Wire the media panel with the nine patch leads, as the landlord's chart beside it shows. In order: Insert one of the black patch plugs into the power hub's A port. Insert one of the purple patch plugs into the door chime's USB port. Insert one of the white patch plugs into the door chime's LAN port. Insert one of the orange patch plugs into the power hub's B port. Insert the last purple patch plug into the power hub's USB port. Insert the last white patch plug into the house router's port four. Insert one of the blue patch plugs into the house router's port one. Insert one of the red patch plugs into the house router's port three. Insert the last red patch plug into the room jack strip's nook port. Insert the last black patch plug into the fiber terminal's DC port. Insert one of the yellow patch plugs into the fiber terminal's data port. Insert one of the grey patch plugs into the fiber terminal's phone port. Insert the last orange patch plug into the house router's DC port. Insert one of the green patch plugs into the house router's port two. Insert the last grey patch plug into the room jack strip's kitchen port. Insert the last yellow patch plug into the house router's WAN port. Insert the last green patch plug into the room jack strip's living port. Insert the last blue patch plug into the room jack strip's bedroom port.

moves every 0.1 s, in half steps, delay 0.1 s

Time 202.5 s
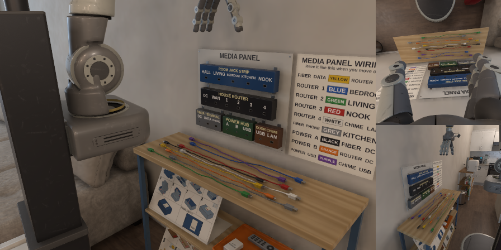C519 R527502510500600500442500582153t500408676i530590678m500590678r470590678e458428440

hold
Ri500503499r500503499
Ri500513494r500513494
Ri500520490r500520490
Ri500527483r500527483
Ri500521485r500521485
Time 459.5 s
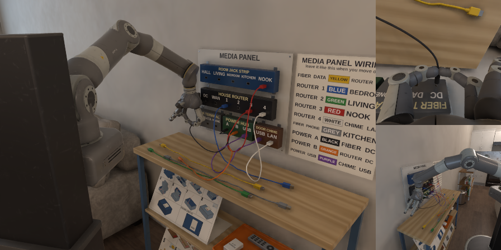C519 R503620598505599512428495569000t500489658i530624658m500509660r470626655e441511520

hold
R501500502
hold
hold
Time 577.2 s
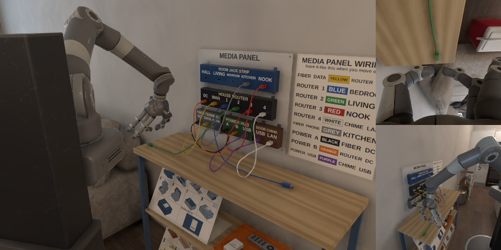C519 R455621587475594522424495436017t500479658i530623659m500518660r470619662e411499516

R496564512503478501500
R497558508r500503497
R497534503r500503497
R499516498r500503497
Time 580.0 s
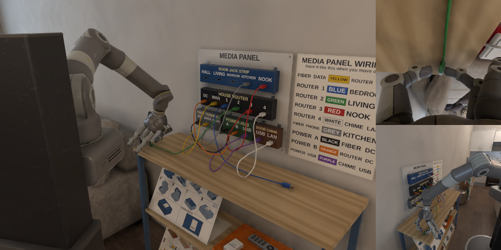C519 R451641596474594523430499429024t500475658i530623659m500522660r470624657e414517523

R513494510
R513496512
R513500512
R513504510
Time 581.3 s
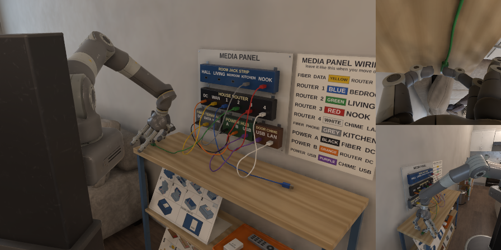C519 R454642599475594523429499429016t500479658i530622659m500518660r470624657e417519524

R496500495t500503500m500496500
R494500496500504500500t500503500
Rt500500499m500498499
R499500498t500505497i500499500m500491496r500496504
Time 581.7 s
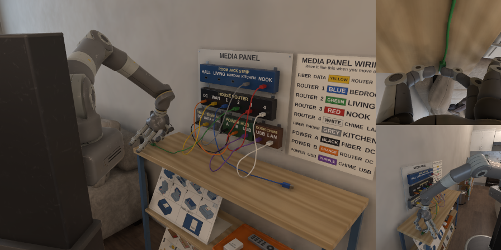C519 R453642598476594524427499431009t500482658i530622659m500514659r470624657e416518524

Rt500501499i500502498m500498499r500500499
Rt500506498i500501499m500492497r500496503
Rt500500502i500505496m500504503r500503498
Rt500500501
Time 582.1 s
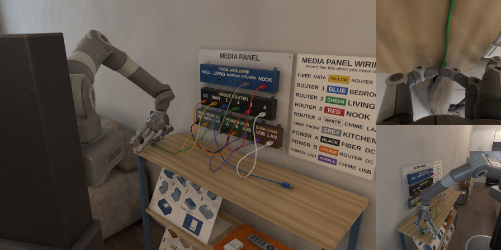C519 R453642598476594524427499431000t500485656i530619662m500508657r470621659e416518524

R499504498500502500500i500505496
R497506497500504500500i500504496
R494506496i500502498
R493506494m500503502
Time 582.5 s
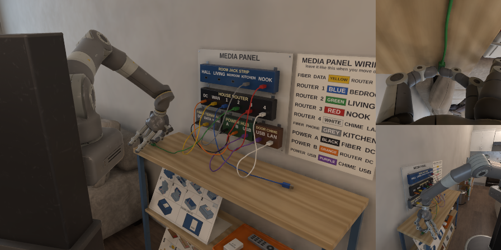C519 R453642598476594525426499433003t500485658i530624658m500511658r470625657e415518523

hold
Rm500505503
hold
Rm500506504
hold
Rm500506504
Rm500506505
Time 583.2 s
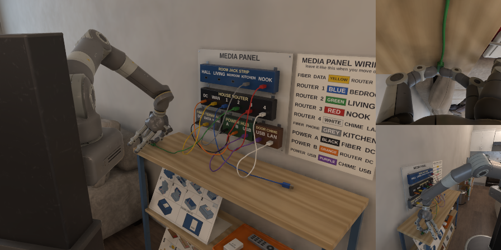C519 R453642597476594525426499433005t500485657i530625657m500512659r470625657e415518523

hold
Rm500506505
Rm500506505
hold
Rm500506505
hold
R495508498m500507505
R490508491
R485508489
R488508492m500508506
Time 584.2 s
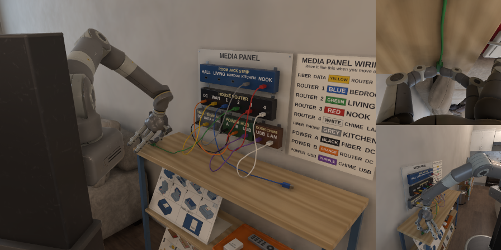C519 R452642596476594525426499433005t500485657i530625657m500512659r470625657e414517523

hold
hold
hold
Rm500496498
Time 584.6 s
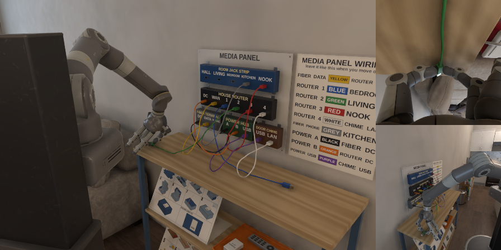C519 R451643596476594524426499433013t500484657i530625657m500520665r470625657e413517523

Rt500500501m500495497
Rm500494496
Rt500501500m500494496
Rt500501499
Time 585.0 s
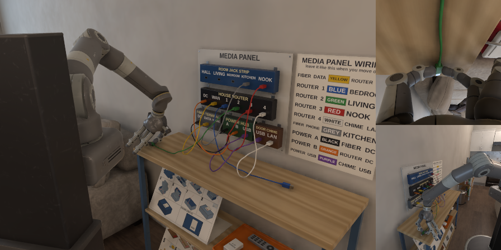C519 R451643596476594524426499433011t500483659i530625657m500517662r470625657e413517523

Rt500503498i500498502m500494497r500498502
Rt500505496i500494505m500492496r500494505
R500502500t500502499i500497502m500497499r500497502
R500504500499500503500t500499501i500502498m500501501r500502498
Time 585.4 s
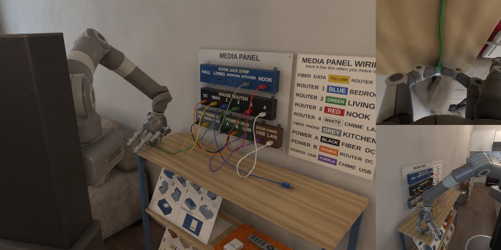C519 R451643595476594524426499433009t500483658i530621660m500515660r470621660e413517523

R500508500t500498501m500503501
R501510502497498503500t500498500
R500508500497498503500
R500506500497498503500t500499500m500501500
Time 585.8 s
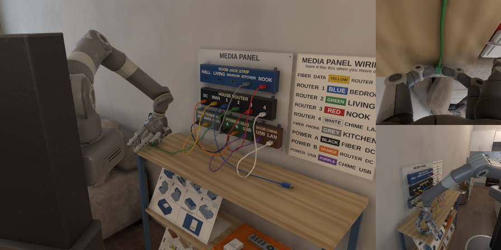C519 R451644596474594523427496432014t500481659i530624657m500518661r470624657e415518523

hold
R500502500
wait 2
Rt500500499m500494499
hold
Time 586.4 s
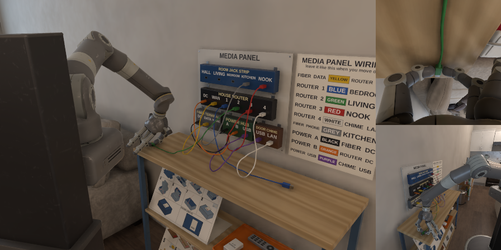C519 R451645596473594522427495432015t500481658i530624657m500518661r470624657e416519524

Rt500503498m500495497r500499501
Rt500510495i500494505m500487492r500494505
Rt500512494i500493506m500484490r500493506
Rt500508496i500492506m500490494r500492506
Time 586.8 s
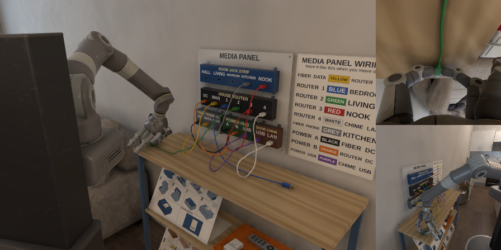C519 R451645595473594522427495432011t500482657i530621660m500515660r470621660e416519524

R500496500t500507497i500492506m500490495r500492506
R500488500i500492506r500492506
R500480500i500492505r500492505
R500476500i500492505r500492505
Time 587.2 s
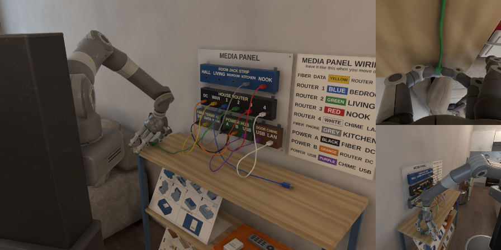C519 R451643596473594522427495432011t500482657i530612667m500516660r470612667e416518524

R500476500i500492505r500492505
R500476500i500492505r500492505
R500478500i500492504r500492504
R500486500
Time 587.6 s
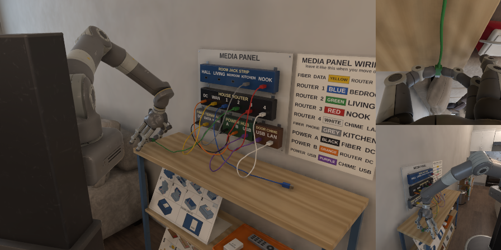C519 R451638596473594522427495432011t500482657i530602673m500516660r470602673e415515523

Ri500496502r500496502
Ri500497501r500497501
hold
Ri500511494r500511494
Ri500515492r500515492
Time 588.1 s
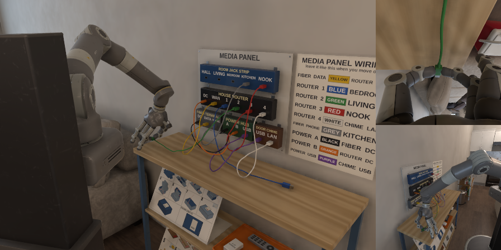C519 R451637596473594522427495432011t500482657i530595676m500516660r470595676e415514522

Ri500515491r500515491
Ri500514490r500514490
Ri500514490r500514490
Rr500510492
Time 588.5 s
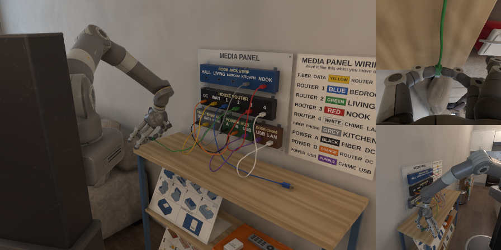C519 R451637596473594522427495432011t500482657i530615664m500516660r470615664e415514522

Ri500507494r500508494
Ri500504496r500505496
hold
hold
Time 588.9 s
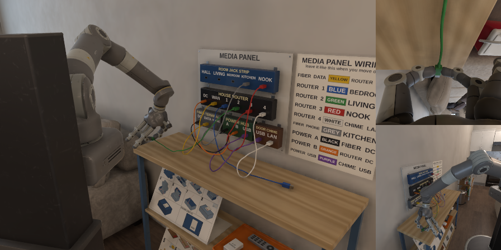C519 R451637596473594522427495432011t500482657i530625657m500516660r470626656e415514522

R510458494500506500500
R522420489500514500500
R538412483500524500500
R549428477500530500500
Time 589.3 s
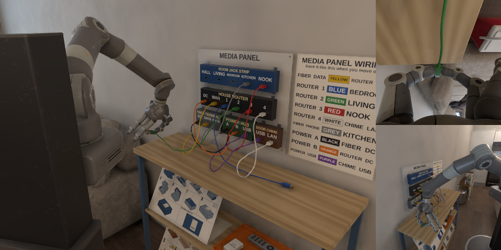C519 R454626594475594524422495437011t500482657i530626656m500516660r470626656e415507520

R557438476500534500500
R556440474500534500500
R556440474500534500500e497464480
R557440476499534498500
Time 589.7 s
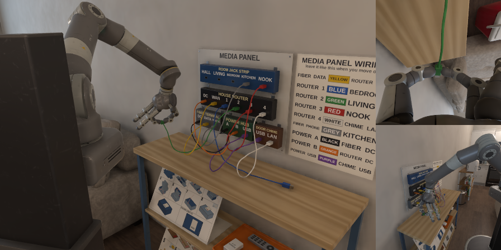C519 R467611589482593530409495459011t500482657i530626655m500516660r470626656e415496514

R555442477499534498500
R555442475500534500500
R555440475500534500500
R557440476499534498500
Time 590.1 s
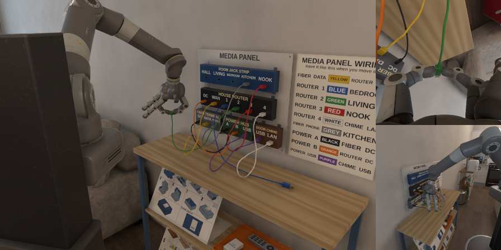C519 R479598583491593534401495485011t500482657i530626655m500516660r470626656e415488510

R557442476499534498500
R557442476499534498500
R557442476499534498500
R555440475499534498500
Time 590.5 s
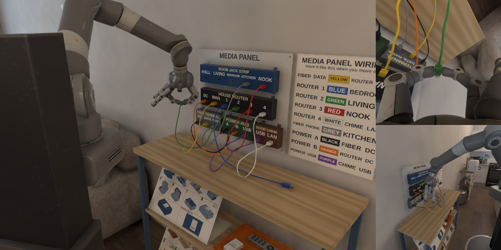C519 R492585578501594535401496512011t500482657i530626655m500516660r470626656e415482505

R555442475499534498500
R555442477499534498500
R557442476499536498500
R558440478499536498500
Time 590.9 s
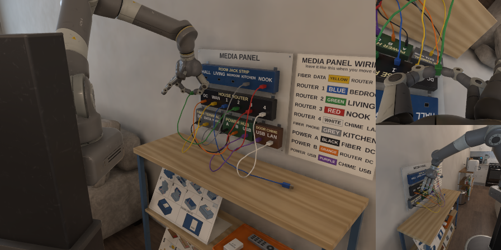C519 R505572573511593534407497538011t500482657i530626655m500516660r470626656e415479503

R561444481499534498500
R567452489499532498500
R564474510500522500500
R555496526500510500500
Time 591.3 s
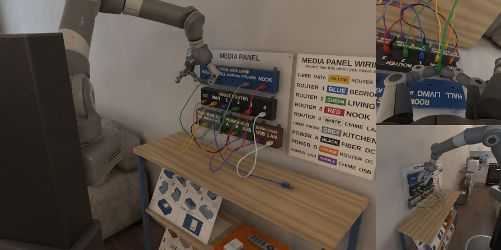C519 R519561570520593530420498560011t500482657i530626655m500516660r470626656e418479503

R535508523
R513506512
R501500504
R501498502
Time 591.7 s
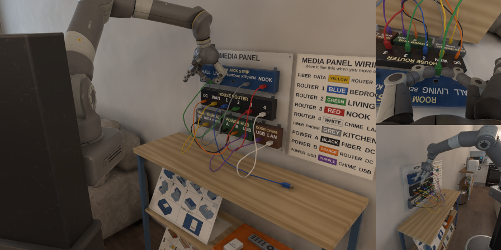C519 R525562574520594529421498562011t500482657i530626655m500516660r470626656e426483507

hold
hold
hold
hold
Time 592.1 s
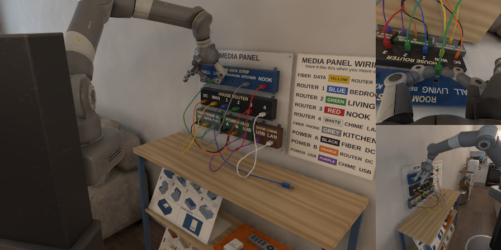C519 R526562574520593529421498561011t500482657i530626655m500516660r470626656e426483507

hold
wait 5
R512494508498500501500
R521490515
R521496515498502501500
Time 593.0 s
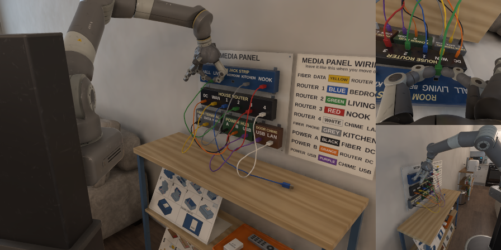C519 R527560575520594529421498561011t500482657i530626655m500516660r470626656e427484507

R511502513
R506506510
R507506508
R510502509
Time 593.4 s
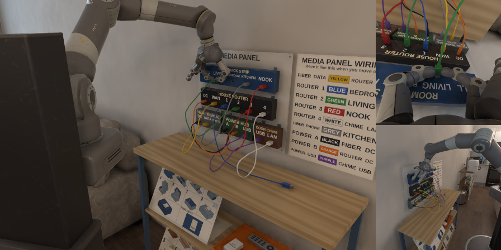C519 R530561578520594528422499562011t500482657i530626655m500516660r470626656e431486509

R510498509
R507500508
hold
hold
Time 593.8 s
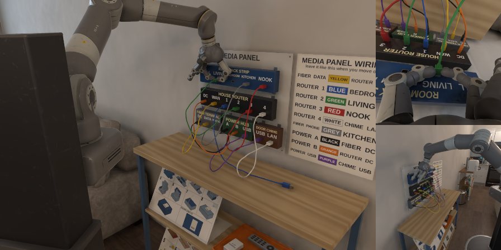C519 R531561579520594528422499562011t500482657i530626655m500516660r470626656e433488509

hold
hold
R503500503
R506500504
R507502506
